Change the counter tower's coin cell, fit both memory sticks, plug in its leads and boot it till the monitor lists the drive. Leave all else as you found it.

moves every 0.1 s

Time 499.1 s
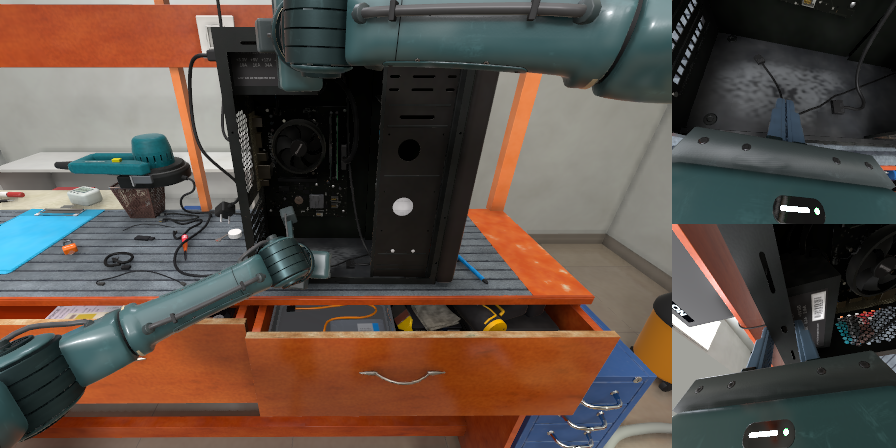C528 R477497379471500596500600500030e561503295 L483601387510559580599499488000e417576300 E500529

hold
hold
hold
L502498499500500500540
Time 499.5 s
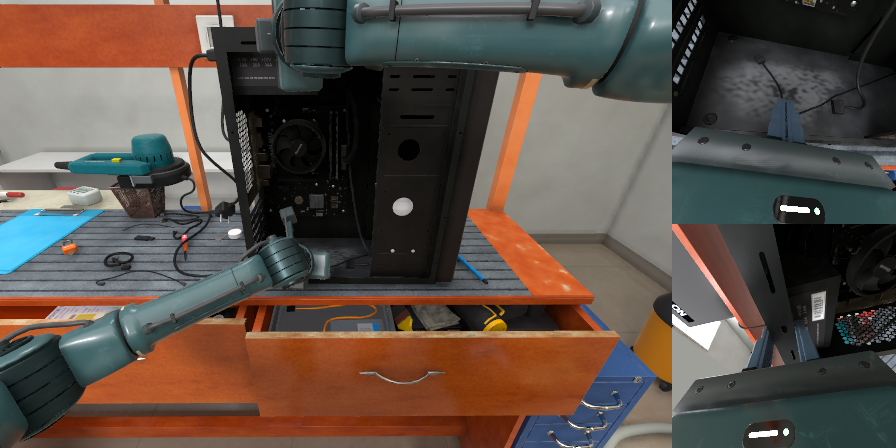C528 R477497379471500596500600500030e561503295 L483601387510559580599499488000e416576300 E500529

L504498499500500500540
L505498499500500500540
L506498499500500500540
L506497499500500500533
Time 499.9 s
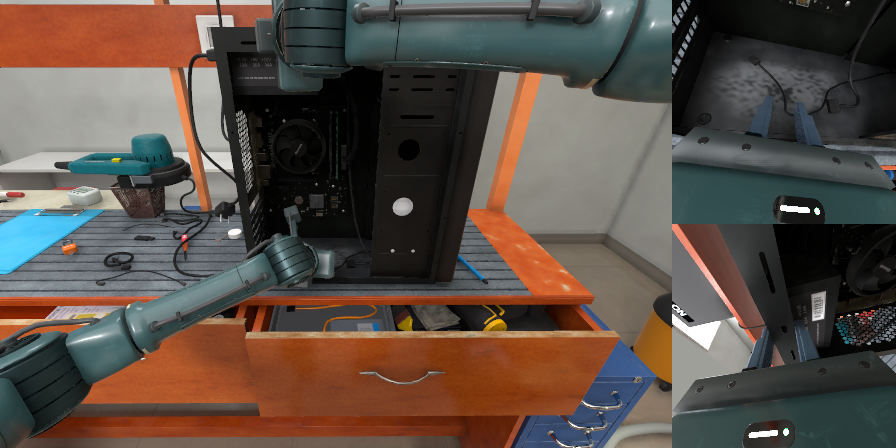C528 R477497379471500596500600500030e561503295 L485601387510560580599499488035e418576301 E500529

L505498499
hold
hold
hold
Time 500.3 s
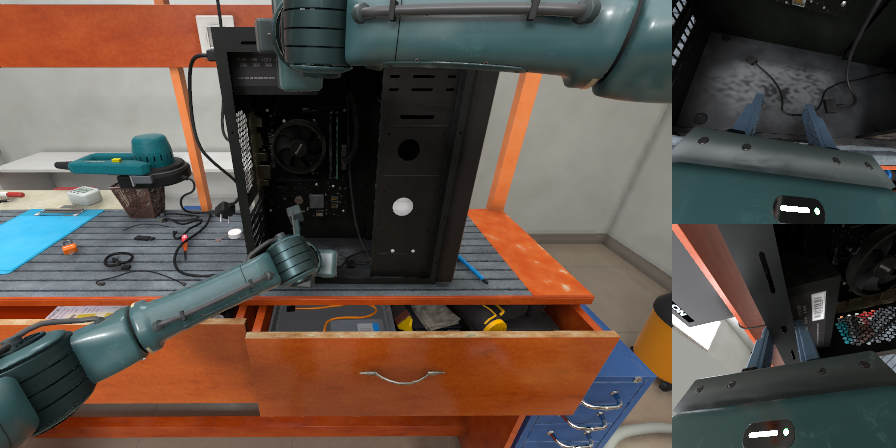C528 R477497379471500596500600500030e561503295 L486600387510560580599499488055e419576301 E500529

L500488498501500500497
L499479498501499500500
L497482503503493501500
L494490508505488501497
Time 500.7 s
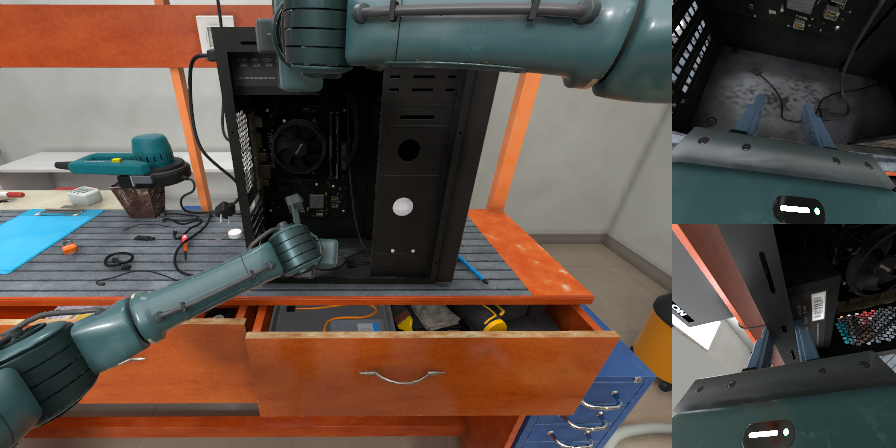C528 R477497379471500596500600500030e561503295 L485594388504557582600500495049e420574302 E500529

L494494511507486501500
L493496512507485501497
L493497512507484501500
L492497511508483501497
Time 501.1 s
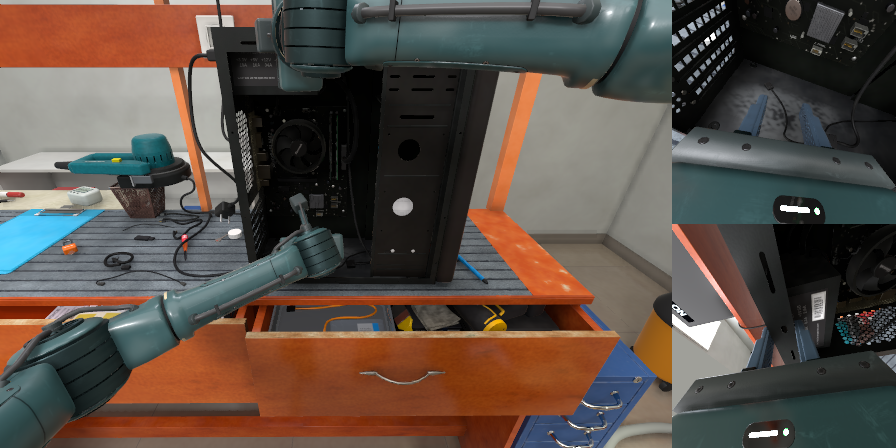C528 R477497379471500596500600500030e561503295 L482593394483548586598501519043e428574304 E500529

L493496510507485501500
L494497508506488500497
L497498504
L499499500501498500497
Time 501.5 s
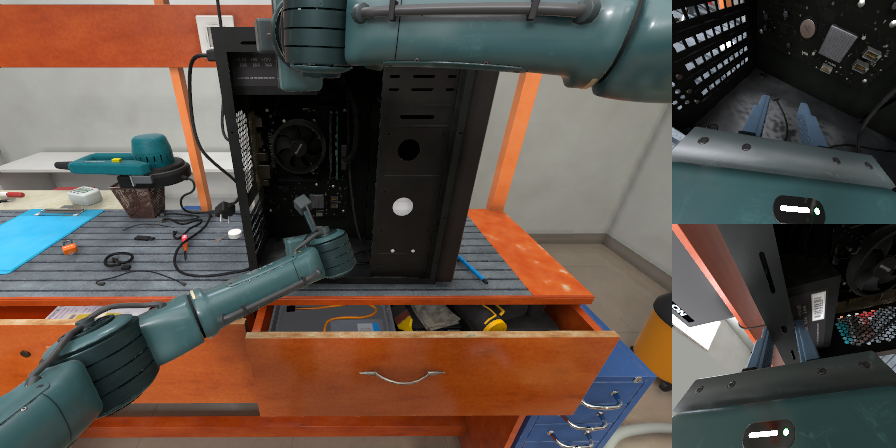C528 R477497379471500596500600500030e561503295 L480592397471543586595499532037e435574305 E500529

hold
L501499499500500501497
hold
L501499499500500500497
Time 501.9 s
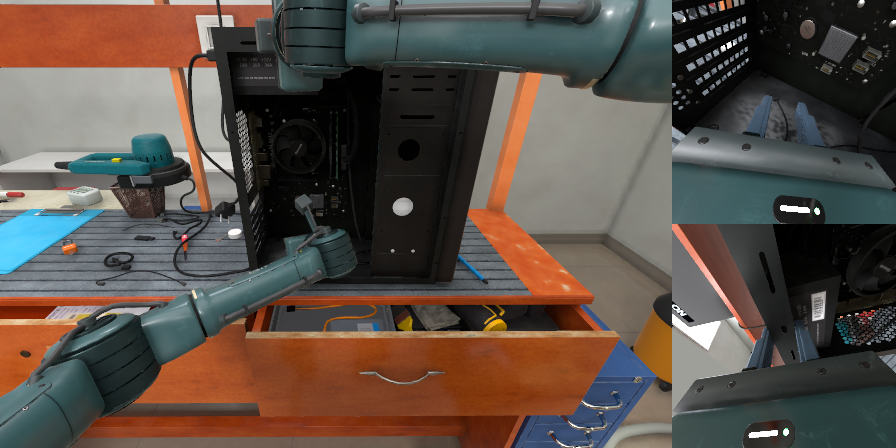C528 R477497379471500596500600500030e561503295 L480592397470542586594500533031e436574305 E500529

hold
L500500500500500500497
L496505505500496500500
L492510512500491500500
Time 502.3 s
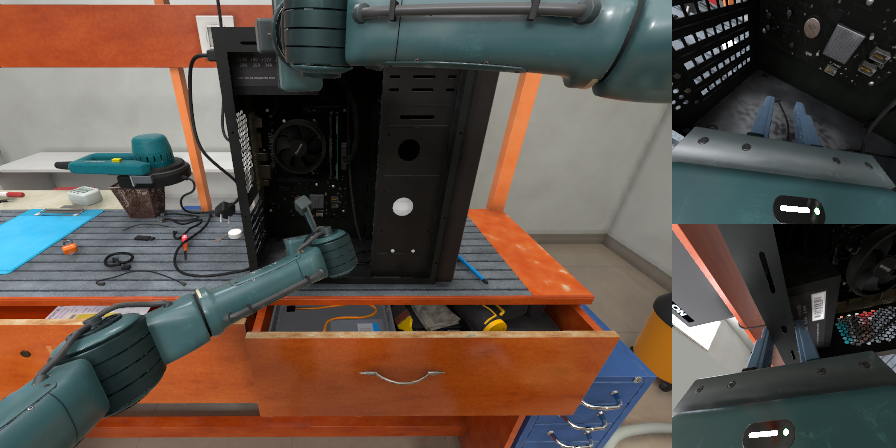C528 R477497379471500596500600500030e561503295 L479594399467543584593500537028e437574305 E500529

L491512515500488500500
L490512515500488499500
L491511514501489499500
L492510512501491500500
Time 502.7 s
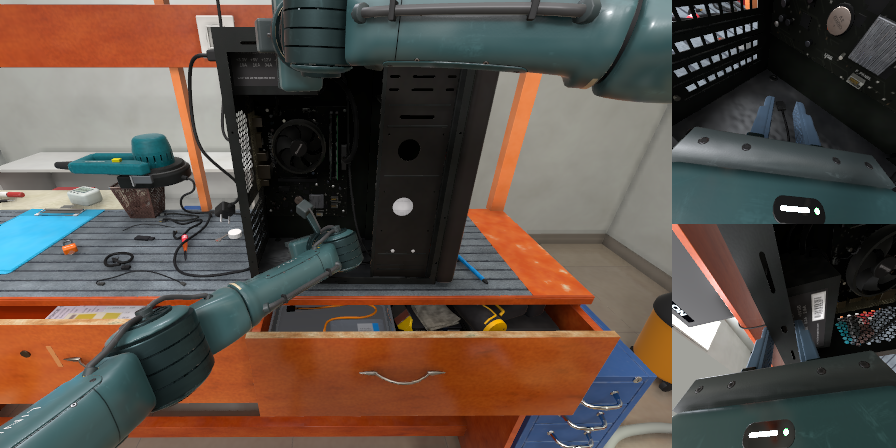C528 R477497379471500596500600500030e561503295 L474600406453543577585499552028e451571305 E500529

L494508507500495500500
L496506504
hold
hold
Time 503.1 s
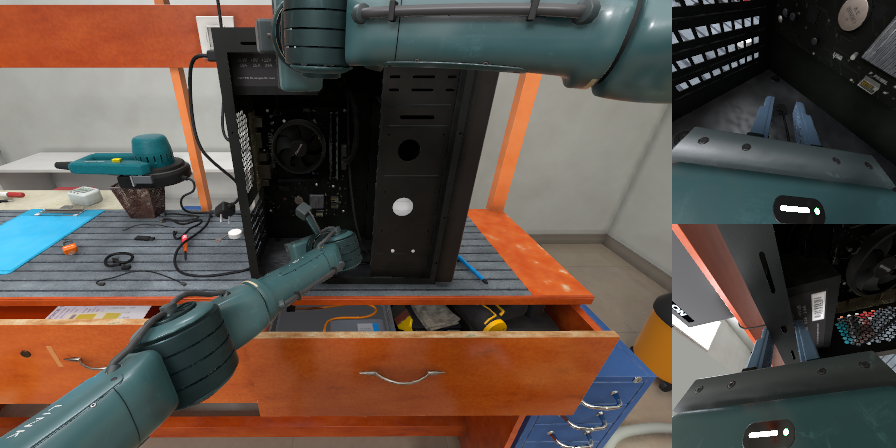C528 R477497379471500596500600500030e561503295 L473602408451543576584499555028e458568304 E500529

hold
L500502499500500500493
hold
L501502499499500500493
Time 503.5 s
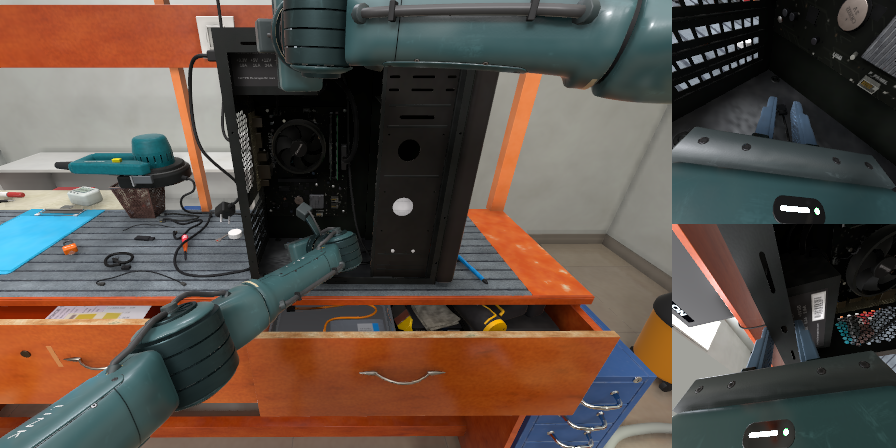C528 R477497379471500596500600500030e561503295 L473602408451542576584499555016e459568304 E500529

hold
L500502498500500499494
hold
L500502499499500500496
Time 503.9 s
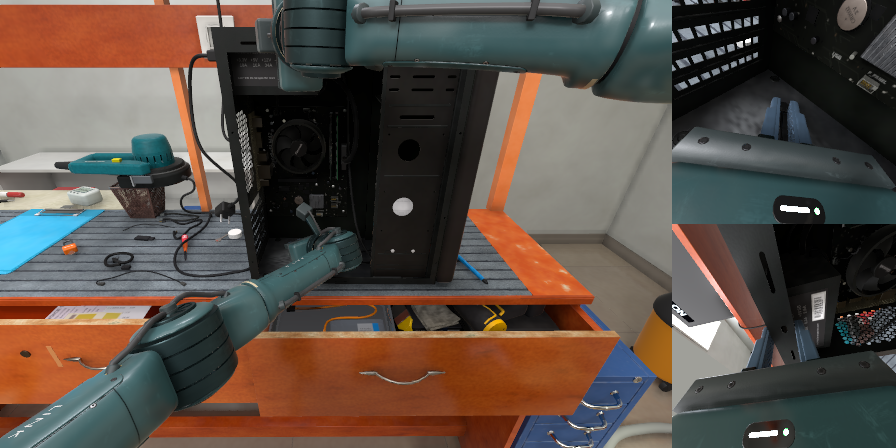C528 R477497379471500596500600500030e561503295 L473602408451542576584499555012e458569304 E500529

L500502499499500500500
L500502499500500499496
hold
hold
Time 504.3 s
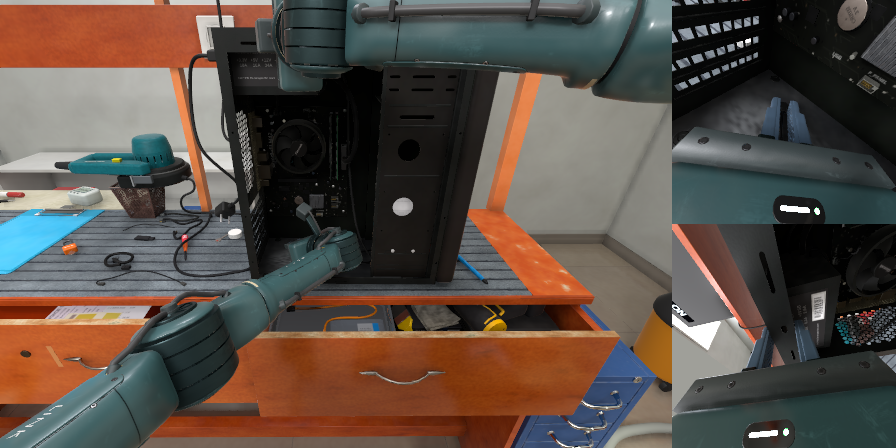C528 R477497379471500596500600500030e561503295 L473602408451542576584499555012e459568304 E500529

L501493497499501500500
L503485496499502500500
L507480497500507500500
L511481497500513500500
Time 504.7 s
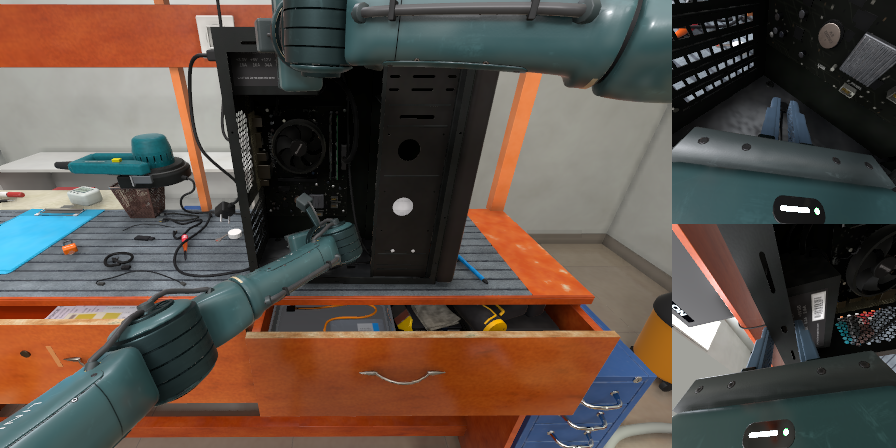C528 R477497379471500596500600500030e561503295 L475596407457543579588499548012e452569305 E500529

L511484496500515500500
L512485497501516500500
L512486497501517500500
L512487497500517500500
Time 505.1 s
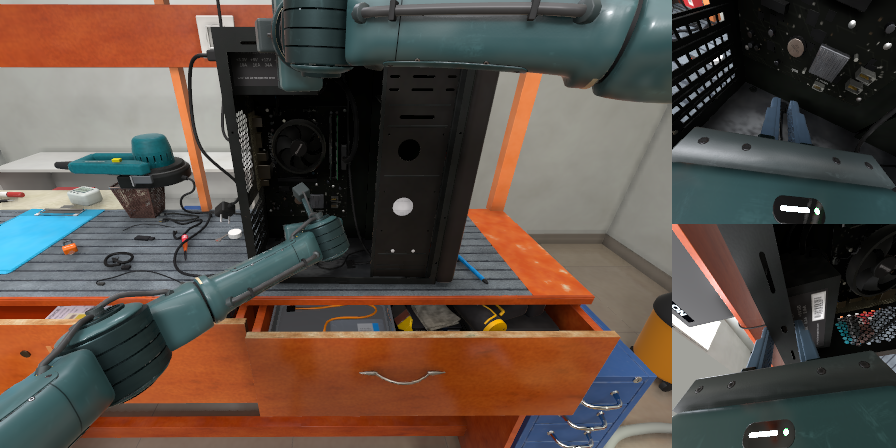C528 R477497379471500596500600500030e561503295 L480589406478542588597499525012e439571306 E500529

L513487498500517500500
L514485499500517500500
L513486502500515500500
L511489505500511500500
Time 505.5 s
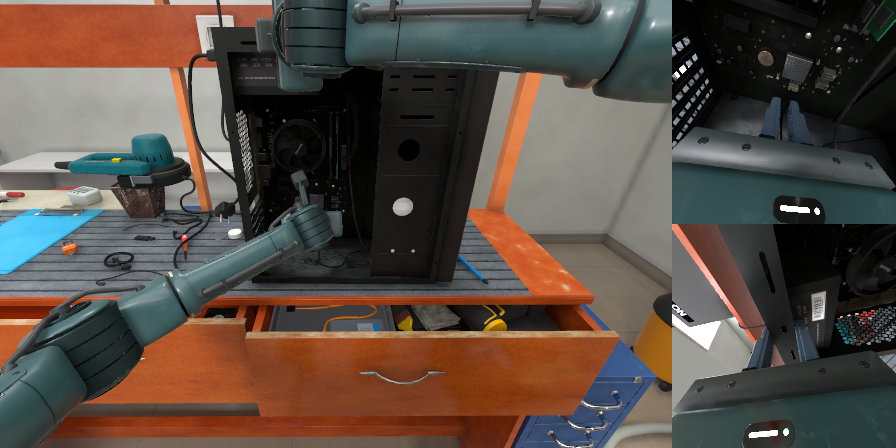C528 R477497379471500596500600500030e561503295 L486584406499543591600499502012e431569306 E500529

L507494504501506500500
hold
hold
hold
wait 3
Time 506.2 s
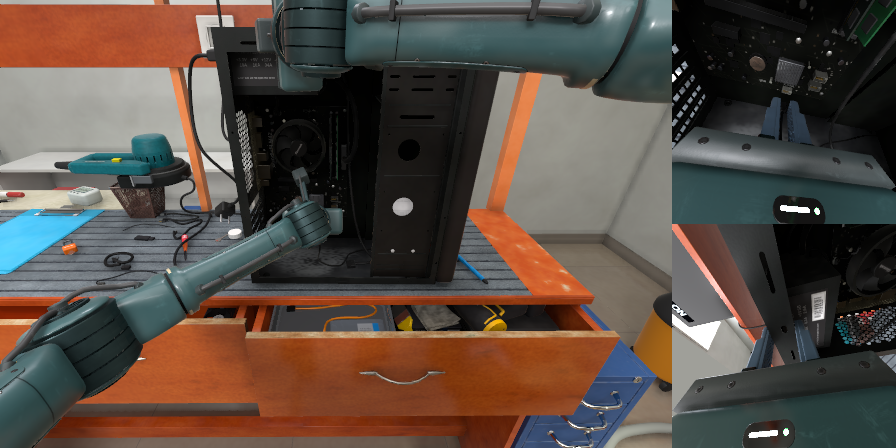C528 R477497379471500596500600500030e561503295 L487583407502542591600499499012e431569306 E500529

L500500500
hold
hold
hold
L501498502503496500500
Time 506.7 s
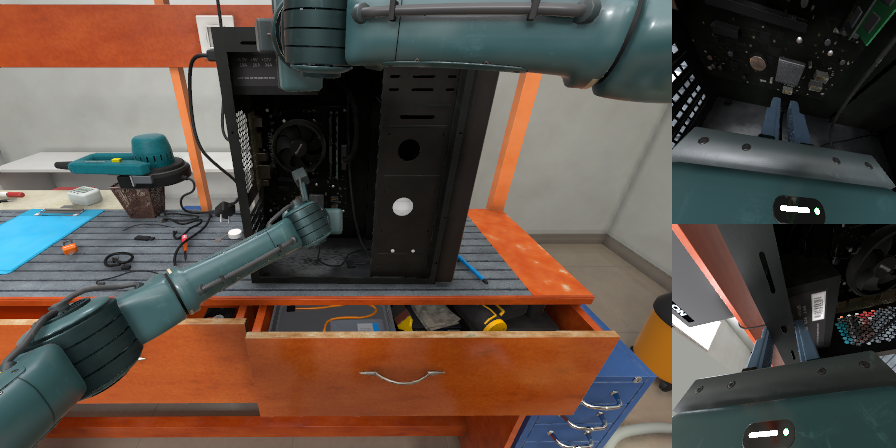C528 R477497379471500596500600500030e561503295 L487584407502542591600499499012e431569306 E500529

R501499498 L502498506506492501500
L503499507507491501500
R501500498 L502499506507492501500
L501499506504495500500
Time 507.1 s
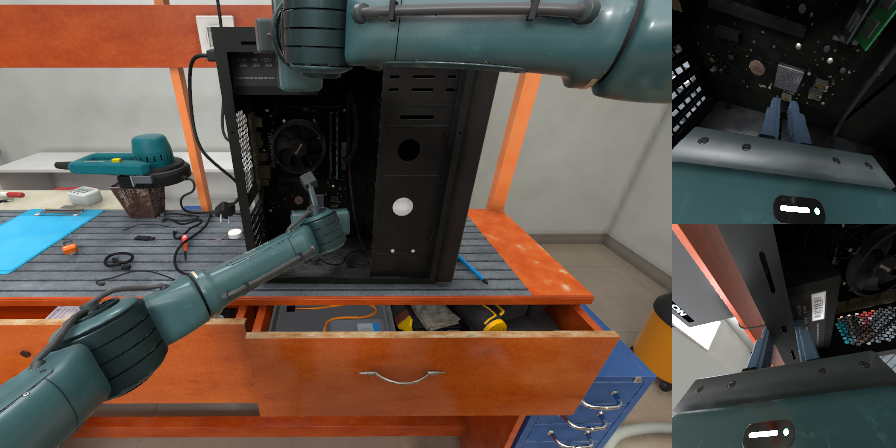C528 R477497379471500596500600500030e561503295 L487583410490533594599500511012e439569306 E500529

L501499505
L500499504
L500499503
L501499502
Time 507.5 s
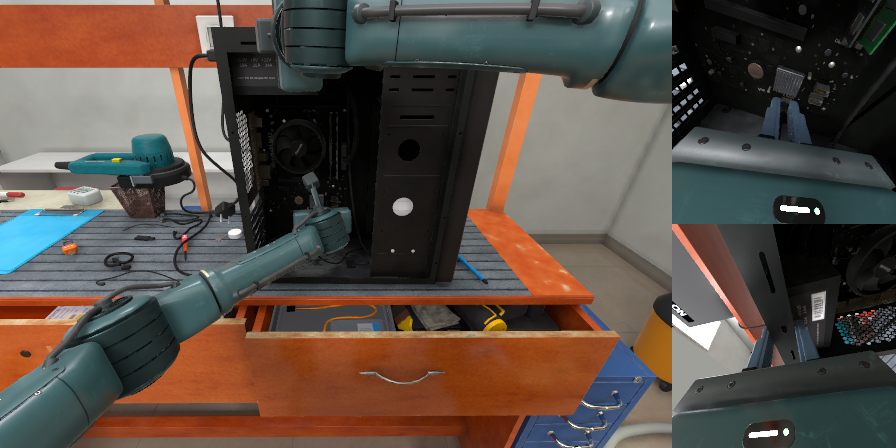C528 R477497379471500596500600500030e561503295 L487583413489532594599499512012e442568306 E500529

L501499501
L502500501
L502501501
L503501502
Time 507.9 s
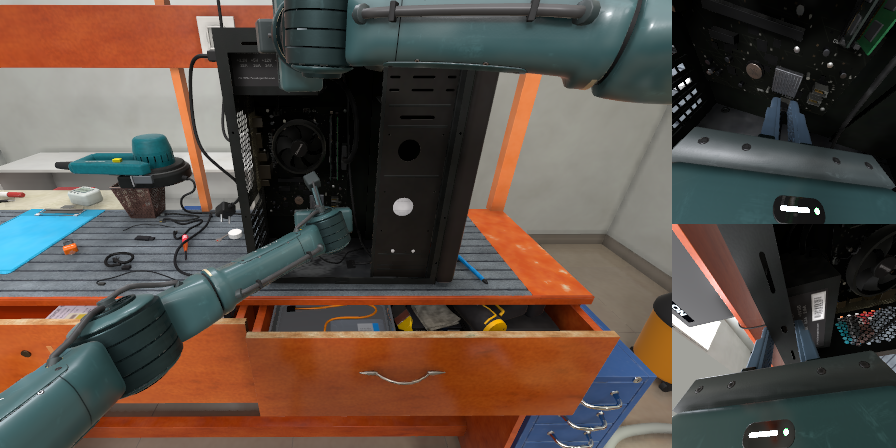C528 R477497379471500596500600500030e561503295 L488583413489533594599499512012e442568307 E500529

L502502502
L503502502
L503503502500501500500
R501501498 L502502503497505500500
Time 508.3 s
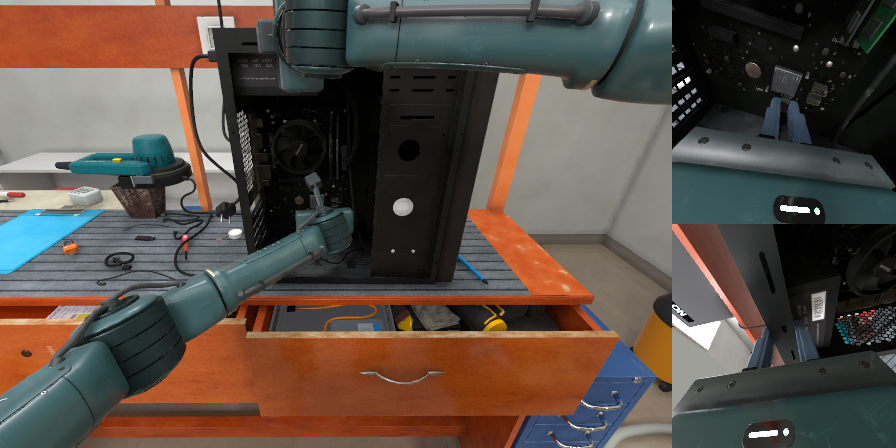C528 R477497380471500596500600500030e562503295 L488584413488532594599499513012e443568307 E500529

R501502498 L502502504494508500500
L501499503495508500500
R501503498 L502500501496506499500
L501499501496506499500
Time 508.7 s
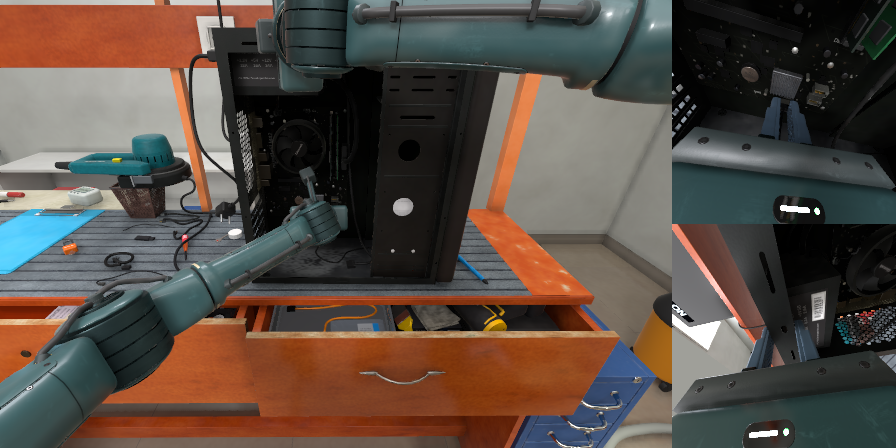C528 R477497379471500596500600500030e562503295 L488584414497539592600500503012e440567307 E500529

R501504498 L501499501496505500500
L501499501498503500500
hold
hold
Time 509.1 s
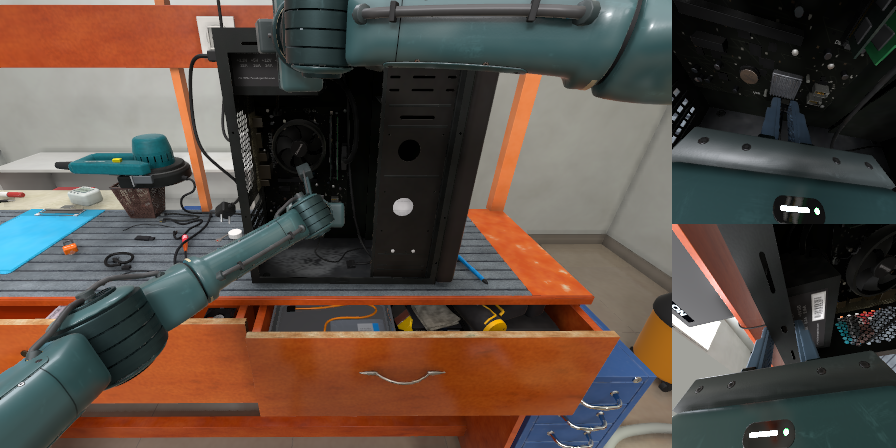C528 R477497379471500596500600500030e562503295 L488584414502543590600499499012e438566307 E500529

R501505498 L501499502
R501507498 L501499503
R501508499 L501498504
R501509499 L500498505
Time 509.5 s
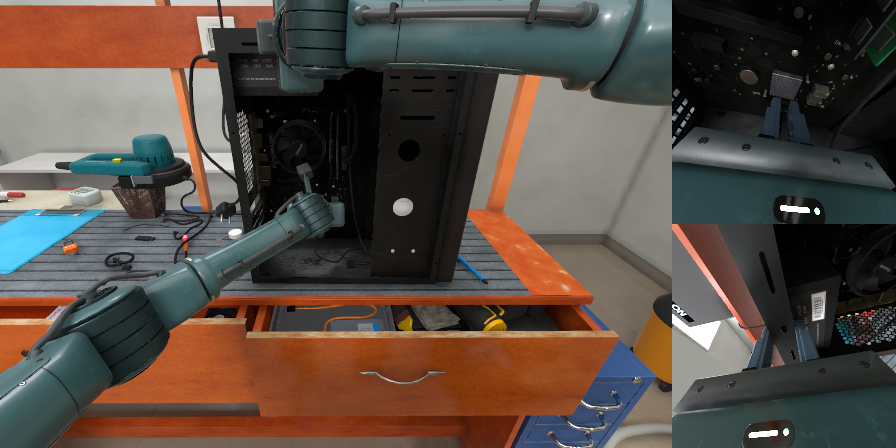C528 R477497380471500596500600500030e562503296 L488584415502543590600499498012e439566308 E500529

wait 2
R501507498 L501498503
R501504498 L501498502
R501501498 L501498501
R501499498 L501498500502500500510
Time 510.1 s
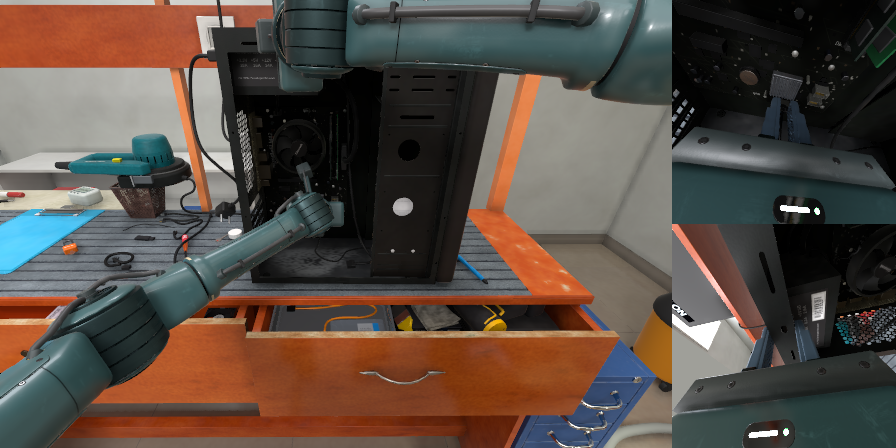C528 R477497379471500596500600500030e562503295 L488584415502543590600499499012e439566307 E500529

R501498498 L501498500501500500509
hold
hold
hold
hold
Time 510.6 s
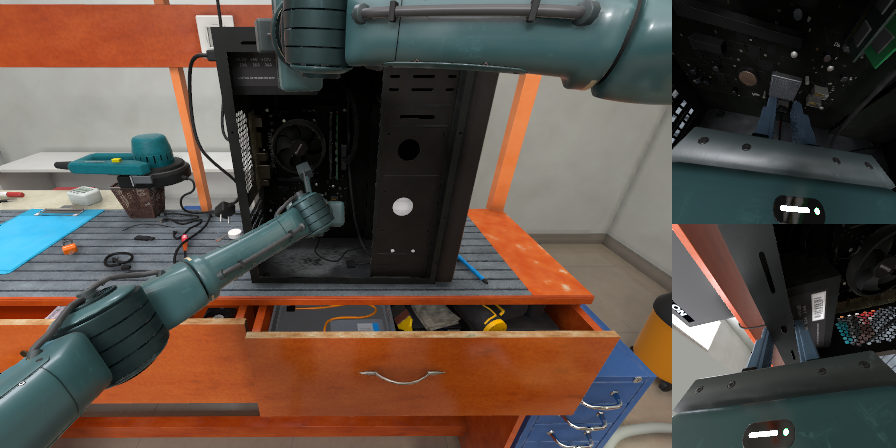C528 R477497379471500596500600500030e561503295 L488584415502543590600499499021e439566307 E500529

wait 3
L500498498
L500498496
L500497494
L500498494
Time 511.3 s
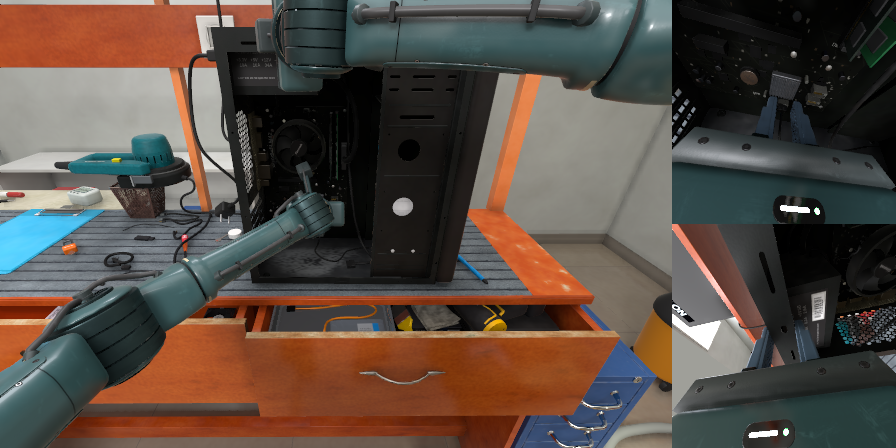C528 R477497379471500596500600500030e561503295 L488583413502542591600499499021e437566307 E500529

L500498494
L500497494
L500497495
hold
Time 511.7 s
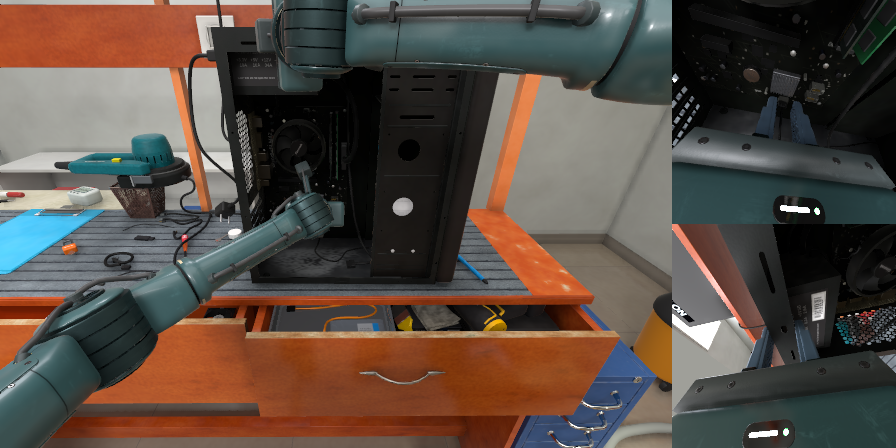C528 R477497379471500596500600500030e561503295 L488582411502542591600499498021e435567307 E500529

hold
hold
R500498499
R499498500500500500530
hold
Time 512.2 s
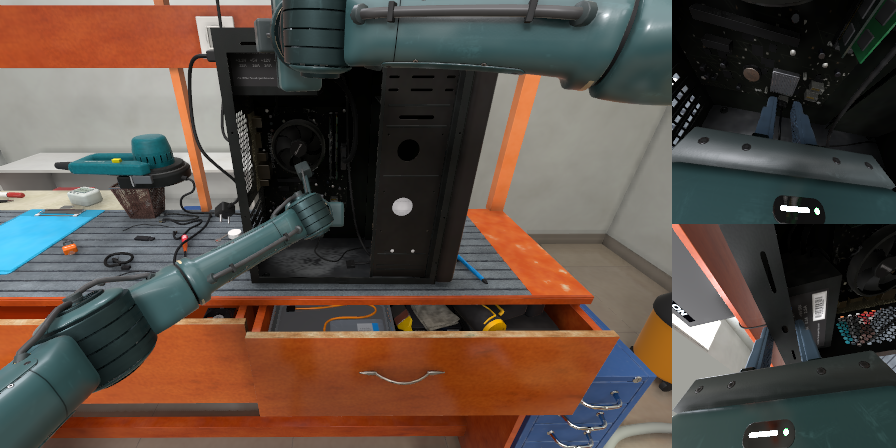C528 R477496380471499596500600501037e561503295 L487582411502542591600499499021e435567307 E500529

hold
hold
hold
hold
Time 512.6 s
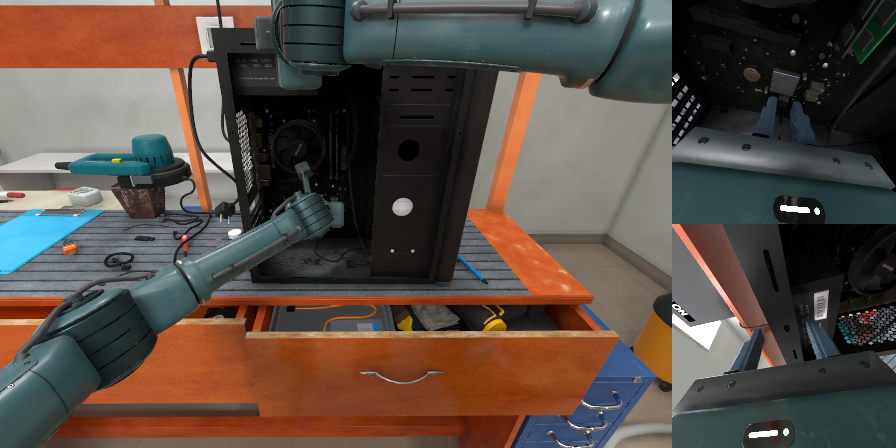C528 R477497380471499596500600501060e561503295 L487582411502542591600499499021e435567307 E500529

hold
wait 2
R500501500
R500502500
hold
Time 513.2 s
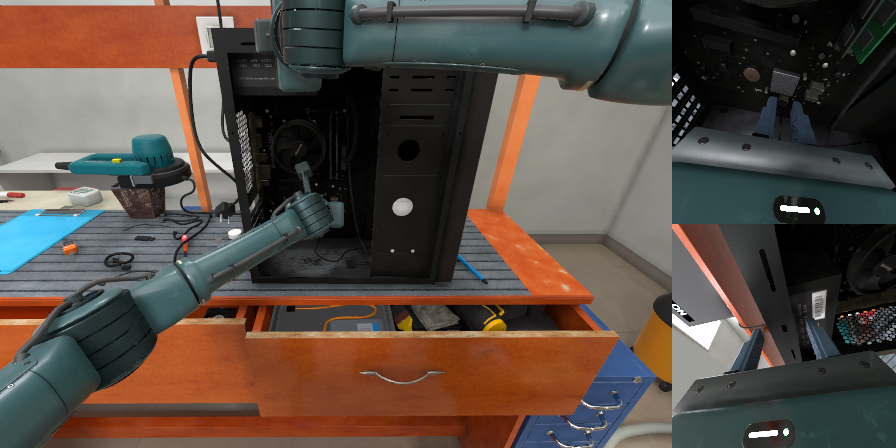C528 R477497380471500596500600500060e561503296 L487582411502542591600499499021e435567307 E500529

hold
hold
L500496493
R501500499 L500491483501500500500
R502500490 L498486468502500500500
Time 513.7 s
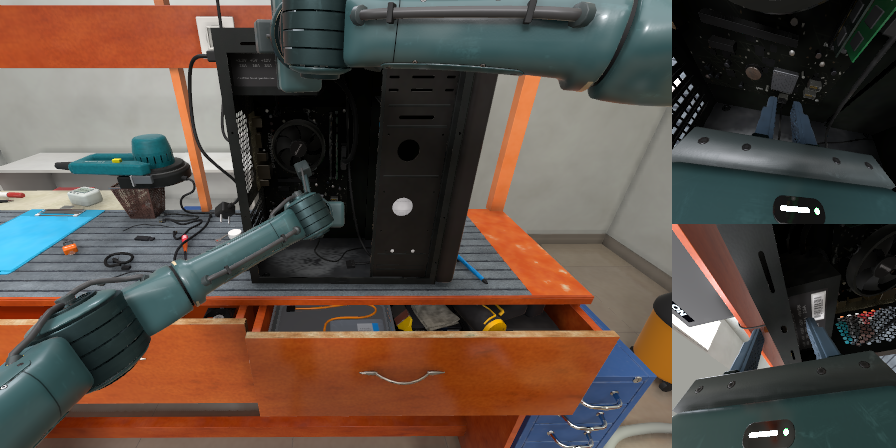C528 R477497379471500596500600500060e561503295 L487580408502542591600499498021e432567307 E500529

R505500478 L495485456503500500500
R509500464499500498500e519488488 L494487450505500500500
R514504455499501496470e523484483 L493491450505500498500
R523516460498502489500 L490491454504500493500
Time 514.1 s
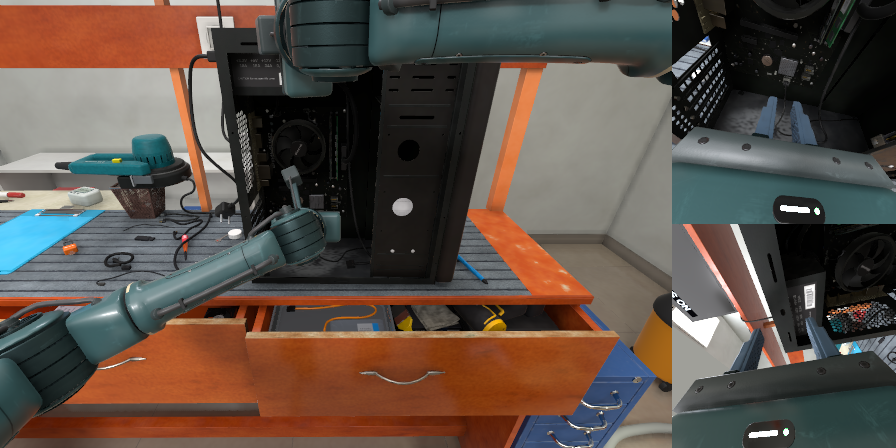C528 R481498365471501596503600500060e569499291 L485574387502536593600498498021e418572303 E500529

R530528470496504480500 L488488459503500487500
R535537478494505474500 L486486463501500480500
R538541481494505471500 L483484464499500474500
R536542484494505470500e512490484 L482482466498500471500
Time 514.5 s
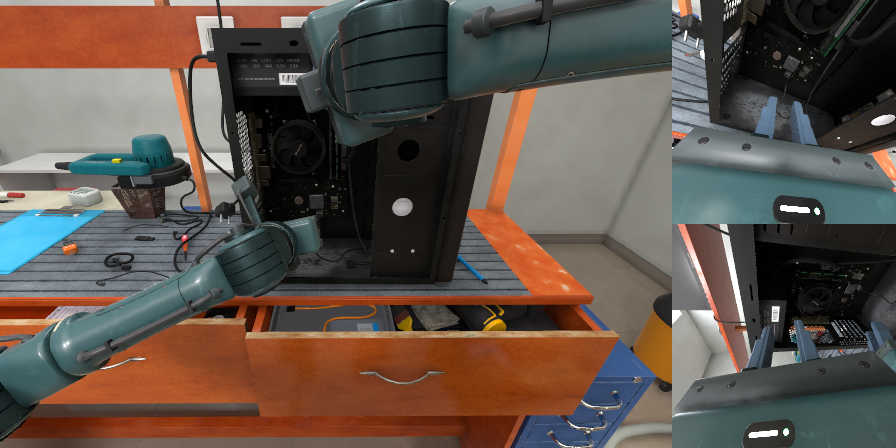C528 R495513354480516597537593492030e579495284 L478568370512532594596471498021e405577295 E500529

R532543487495505469500e504489487 L482481467497500470524
R521542494497504469500e492492495 L483482474495501471500
R511542500497502469500 L485482480493502472500
R504538504498501470500 L487483485491503473500
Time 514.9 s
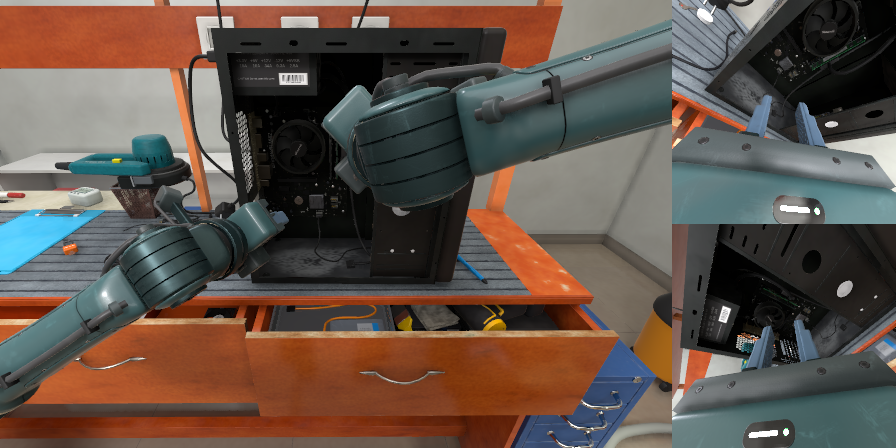C528 R505531351496526596574566485030e576491281 L471560358527530591574433500040e395581286 E500529

R503537505499500471500 L487482487490503474500
R502538505499500471500 L487482487490503474500
R501539506499500471500e465501510 L487482487490503475500
R500540508499501472500e460505512 L486481486490503474500
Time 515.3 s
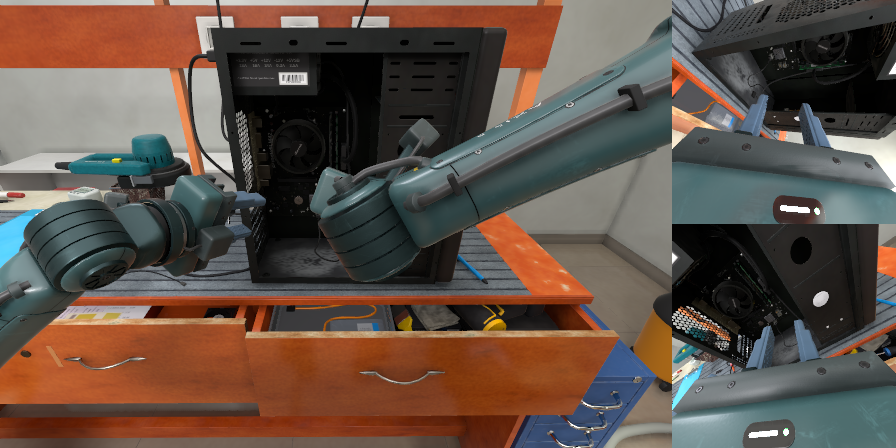C528 R506548353508527596595527485030e563492286 L465552352543530585543410510045e387581279 E500529

R498539510499502475500e458511515 L487481486490503474500
R492540517498506483500 L490485490493503480500
R486539525499510491500e461538527 L494490494496502487500
R482540529500512497500e471555533 L497496498498501494500
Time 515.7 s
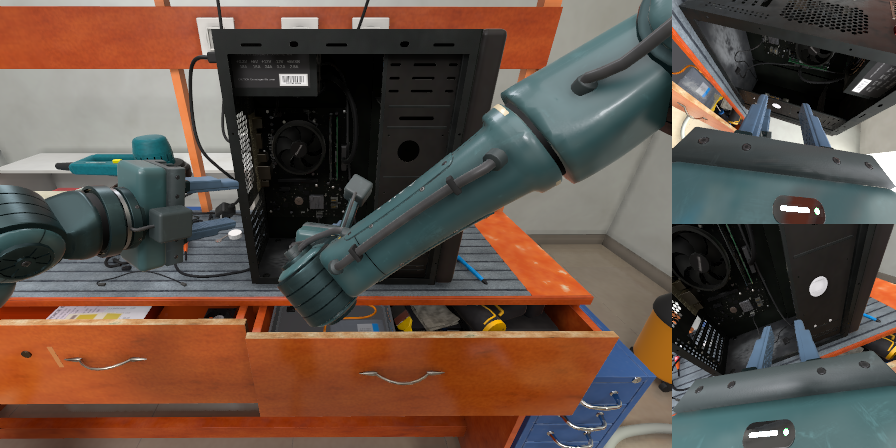C528 R503565361523525594597500476030e545502295 L461546347555524580515403519045e383582273 E500529

R481539529500512500500e478563531
R485530523500510500500e484554521 L500500500500500500500
R491519515500507500500e490538512
R496510508
